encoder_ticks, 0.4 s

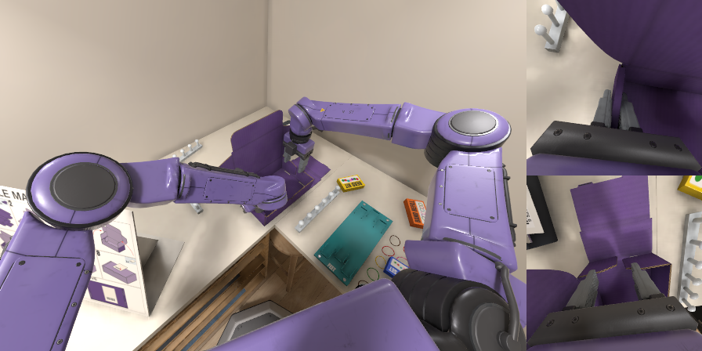R joints 114 48 55 90 81 87 76, 551 -285 78, 2 0 -100, -91 -41 -2, 60. L joints 112 -14 56 88 61 85 99, 479 -75 30, 50 24 -83, 39 -92 -3, 15. Torso joints 681. Base. Head -18 50. Camera 118 -23 593, 61 -20 -76, -31 -95 0
3350,2599,2670,3077,2964,3038,2908,60,3322,1891,2685,3048,2737,3015,3179,15,681,0,0,2048,1843,2618

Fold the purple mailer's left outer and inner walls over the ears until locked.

3338,2589,2669,3060,2972,3040,2896,60,3306,1870,2658,3035,2721,3015,3192,13,679,0,0,2048,1842,2619
